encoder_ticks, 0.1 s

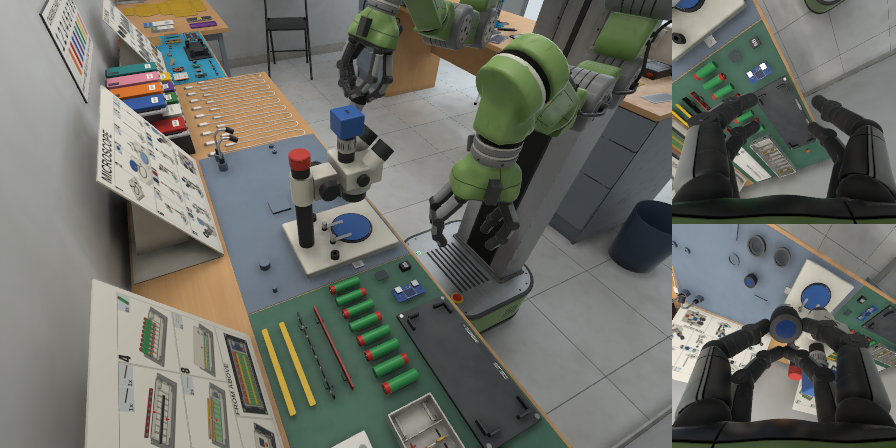R joints -26 4 86 42 108 152 21, 550 -6 305, 32 1 -95, -42 90 -13, 29, tips 18 -20 146, 18 25 146, -18 3 146, -18 -6 145. L joints 18 4 78 36 104 165 56, 527 344 200, -1 0 -100, -86 50 1, 59, tips 18 38 147, 18 -37 147, -18 -38 147, -18 38 147. Torso joints 694. Base. Camera 892 616 614, -31 -65 -70, -90 43 0
1753,2092,3032,2522,3276,3780,2291,29,18,-20,146,18,25,146,-18,3,146,-18,-6,145,2253,2091,2934,2463,3236,3925,2691,59,18,38,147,18,-37,147,-18,-38,147,-18,38,147,694,0,0,2048

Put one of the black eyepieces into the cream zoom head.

1670,2043,3044,2606,3222,3764,2421,14,18,6,132,18,-14,126,-18,-32,120,-18,29,120,2252,2092,2936,2461,3235,3926,2690,59,18,38,147,18,-38,147,-18,-38,147,-18,38,147,692,0,0,2048
